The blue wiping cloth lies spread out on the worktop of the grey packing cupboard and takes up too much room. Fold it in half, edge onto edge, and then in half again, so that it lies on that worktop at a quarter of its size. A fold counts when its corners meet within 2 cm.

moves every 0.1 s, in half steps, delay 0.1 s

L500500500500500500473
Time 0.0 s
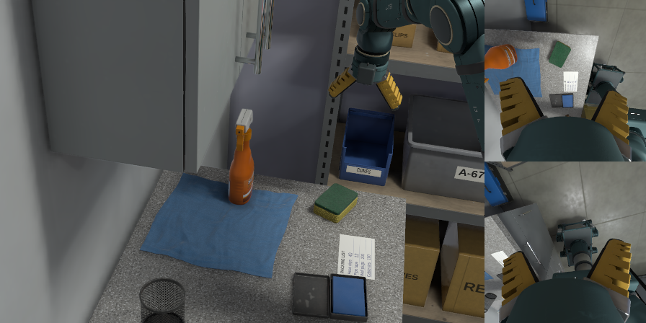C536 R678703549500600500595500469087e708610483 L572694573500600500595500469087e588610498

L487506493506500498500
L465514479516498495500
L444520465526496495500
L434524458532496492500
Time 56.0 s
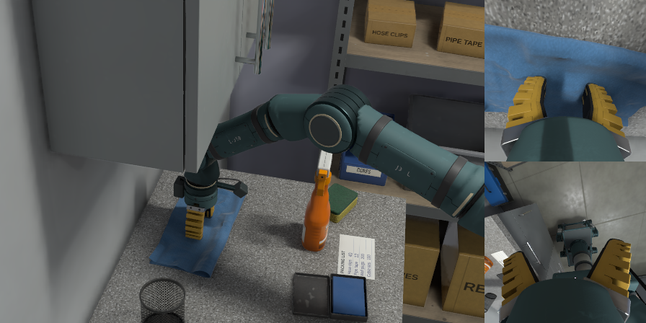C536 R678703549500600500595500469087e708610483 L489762551500600500474500403054e548667512

hold
hold
L502508499500500500490
L502508499500500500490
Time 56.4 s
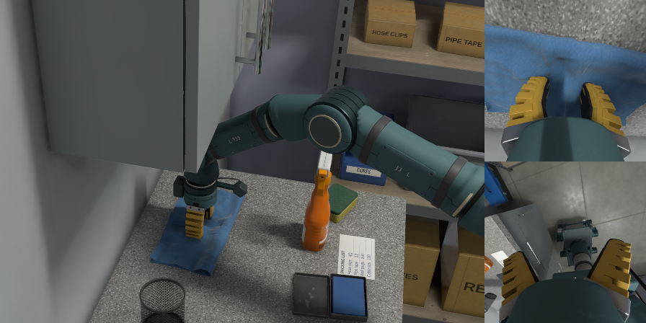C536 R678703549500600500595500469087e708610483 L489761551500600500474500403047e548667512

L502508499500500500490
L502508499500500500490
L501508502500500500490
L501508502499500498490
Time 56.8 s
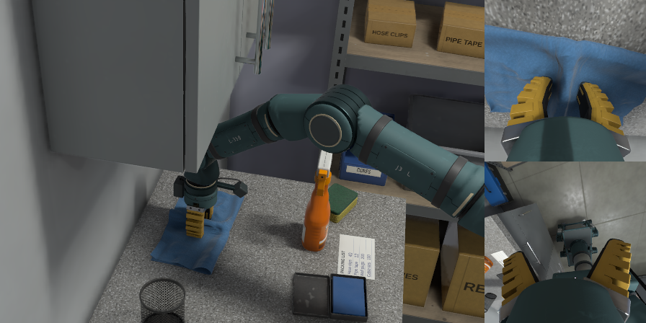C536 R678703549500600500595500469087e708610483 L489761551499600500475500403040e548667512

L503508500499500498490
hold
L502508499500500500490
L500508500500500500490
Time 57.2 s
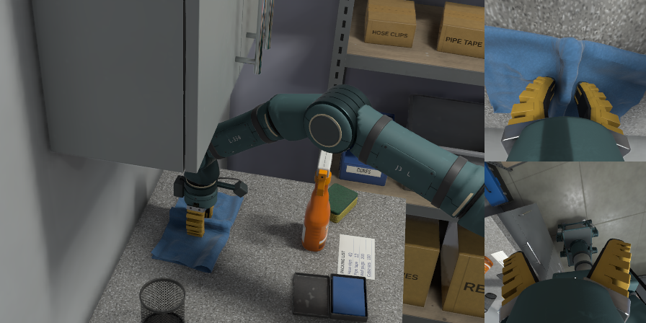C536 R678703549500600500595500469087e708610483 L489761551500600500475500403032e548667512

L500508500500500500490
L502508499499500498490
L502508499499500498490
L502508499500500500490
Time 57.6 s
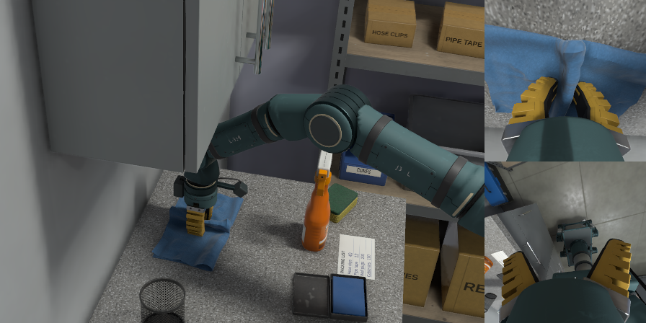C536 R678703549500600500595500469087e708610483 L489761551500600500475500403025e548667512

hold
L500506500500500500492
L501506502
L501506502499500498493
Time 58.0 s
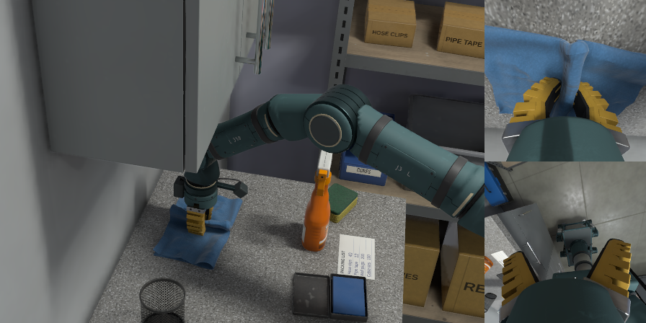C536 R678703549500600500595500469087e708610483 L489762551499600500474500403014e548667512

L502506499499500498493
L502502499500500500506
L502498499
L500496500
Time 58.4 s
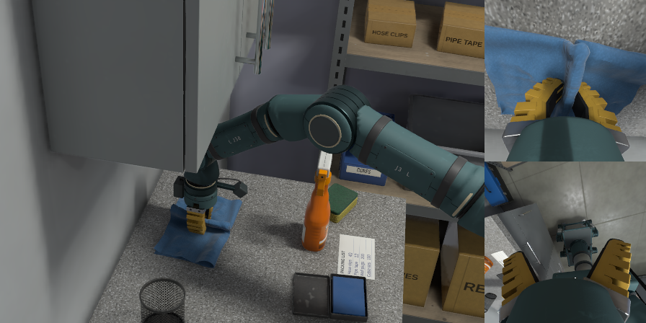C536 R678703549500600500595500469087e708610483 L489762551500600500474500403007e548667512

hold
hold
hold
L500500500500500500492
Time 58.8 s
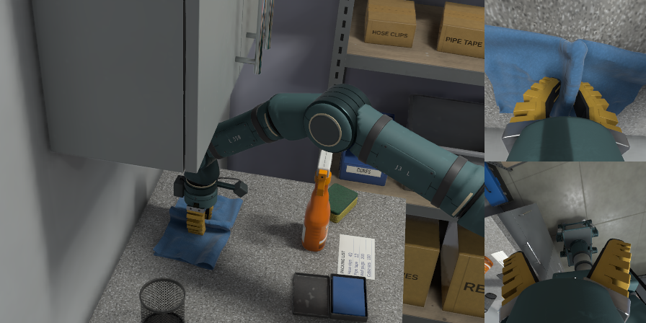C536 R678703549500600500595500469087e708610483 L489761551500600500474500403016e549666512

L500500500500500500492
L500500500500500500492
L500500500500500500493
hold
hold
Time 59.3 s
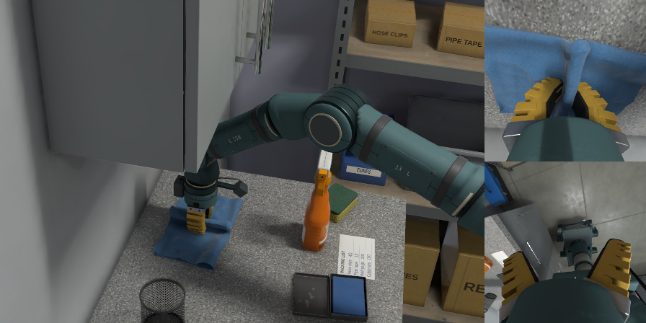C536 R678703549500600500595500469087e708610483 L489761551500600500474500403009e549666512

L500500500500500500497
hold
hold
hold
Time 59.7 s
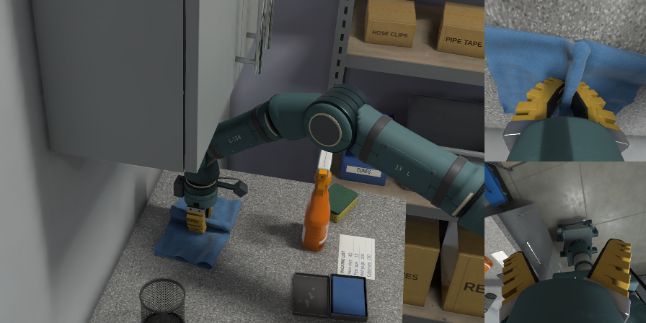C536 R678703549500600500595500469087e708610483 L489761551500600500474500403003e549666512

hold
hold
L502484503509500498500
L502466506518500496500
L502448509525500496505
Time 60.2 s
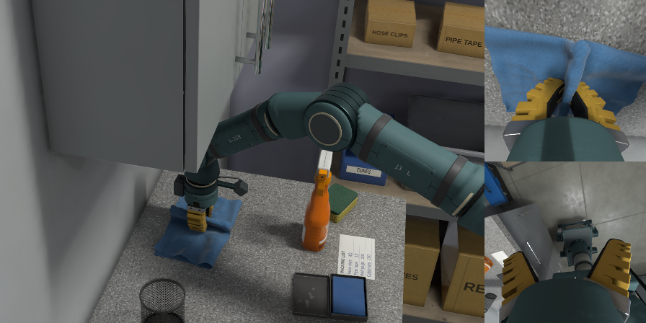C536 R678703549500600500595500469087e708610483 L490759551501600504474504403003e548665511

L503440513529500495500e487454452
L506434521533500494500e483454437
L506432523535500493500e481462431
L507430528537502491497e481472431
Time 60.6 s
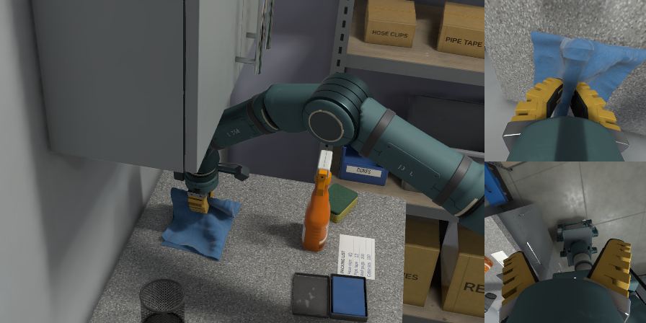C536 R678703549500600500595500469087e708610483 L491747555504597524475525406006e546656501

L508434529537500491497e482482435
L508446529532500492500e485490446
L507454528526500495500e486496457
L506468523518500496500e492500473
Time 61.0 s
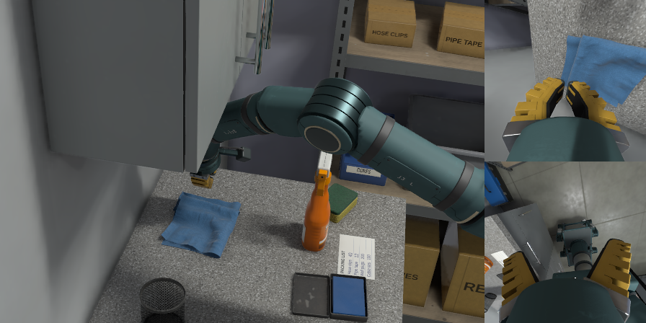C536 R678703549500600500595500469087e708610483 L492734561509588547476547415002e543651489

L505482519509500498506e496504488
L504490512504500499500
hold
L499500498
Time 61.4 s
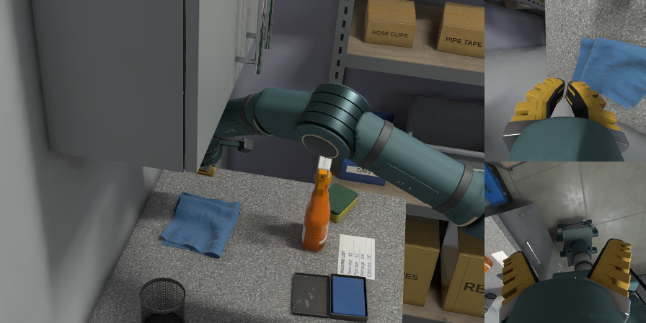C536 R678703549500600500595500469087e708610483 L493730564510585552477553418005e542651485

hold
hold
L496516482487500503500e498504501
L490534465475500504500e499508508
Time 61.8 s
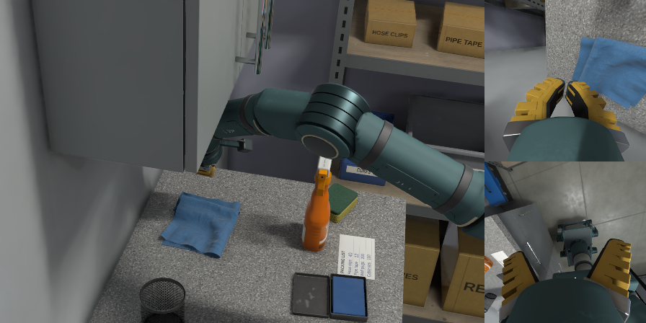C536 R678703549500600500595500469087e708610483 L493731564510585552477552418005e542651485

L486550450467500506500e502508519
L486554447462500507500e504510530
L487556444459500509500
L485556446461500508500
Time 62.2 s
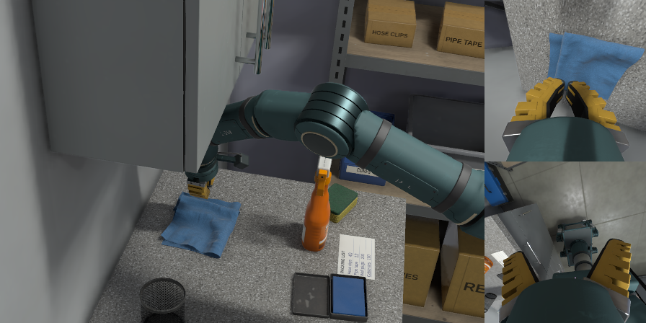C536 R678703549500600500595500469087e708610483 L490741553506595529475530408005e542653488

L485560448461500508500
L487562454462500507500
L492562468474500505500
L495558478487500503500
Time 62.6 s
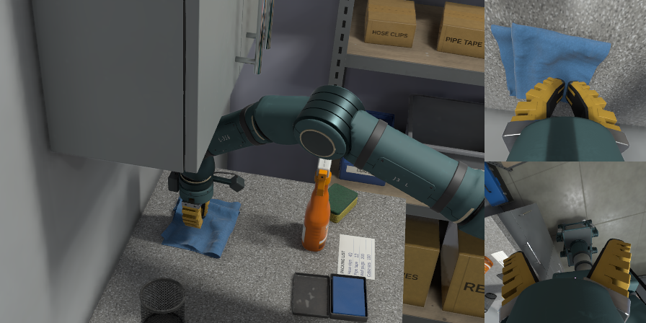C536 R678703549500600500595500469087e708610483 L487753543501600503474503403005e542658495

L497546487496500501500
L498532491
L497516487
L495506478
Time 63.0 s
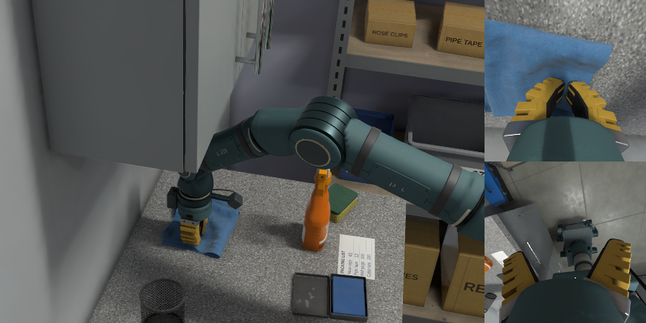C536 R678703549500600500595500469087e708610483 L487762541500600500474500403005e541664497

L491502469500500500497
L489502463
L489502460
L491502459500500500505
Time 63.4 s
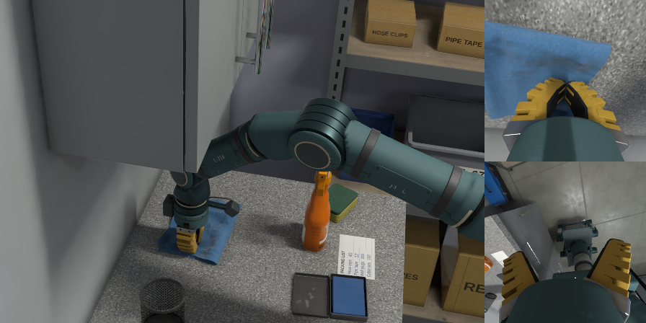C536 R678703549500600500595500469087e708610483 L485762534500600500474500403000e540664494

L489502460
L488502459
L489502460
L490502462
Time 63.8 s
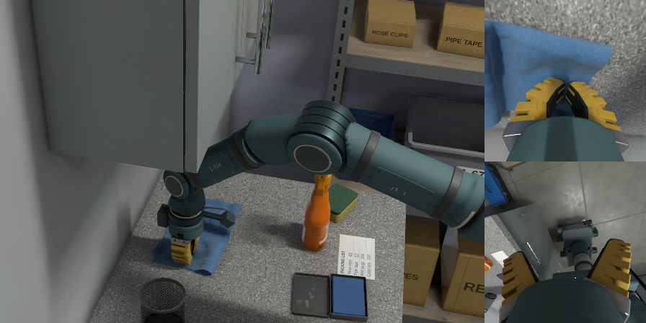C536 R678703549500600500595500469087e708610483 L483762526500600500474500403003e539662490

L492502468
L493500475
L497486490
L500470500
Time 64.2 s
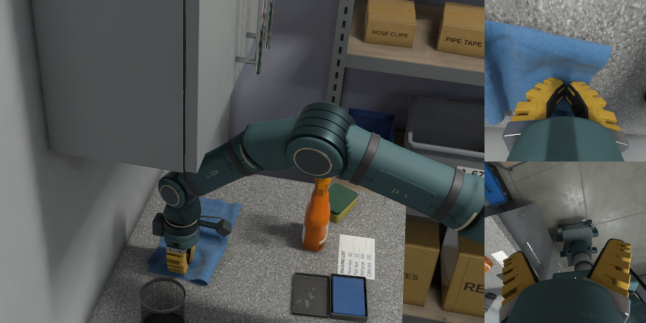C536 R678703549500600500595500469087e708610483 L481762520500600500474500403004e538661486

L504452518
L508444532
L514450553
L519464566
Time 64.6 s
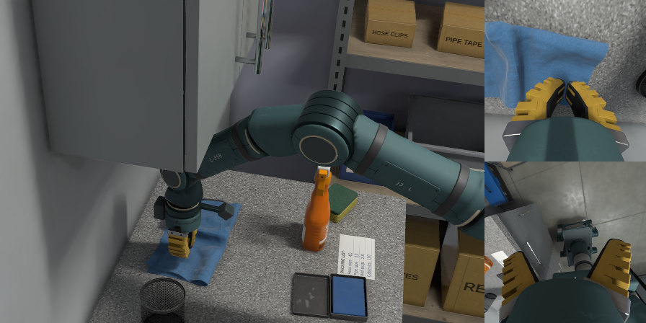C536 R678703549500600500595500469087e708610483 L482752524500600500474500403004e540655486

L519480569
L516492562
L512500547
L508500532
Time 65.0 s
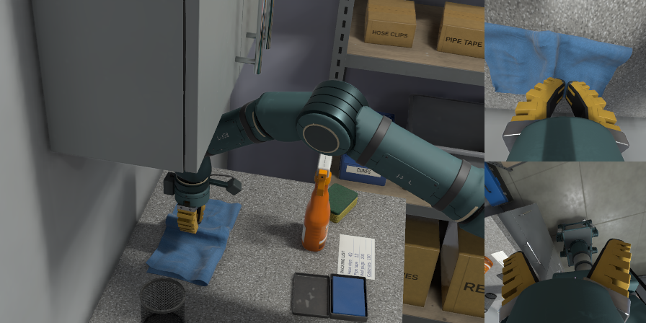C536 R678703549500600500595500469087e708610483 L486748537500600500474500403004e543655493

L504500515
hold
hold
L500502500500500500540
L500502500500500500540
